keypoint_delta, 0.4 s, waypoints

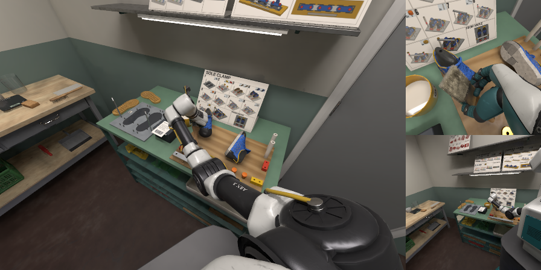R -35 540 632, -30 87 39, 95 25 19, 33, tips 18 20 125, 24 80 126, 6 57 119, -10 43 56, -22 42 51. Base. Head -30 45. Camera 670, 0 71 70, 100 0 0

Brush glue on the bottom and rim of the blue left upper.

R518500513528525449482502482t501529491i498475494m501508505r500500500l501499501 B499500500 E501500
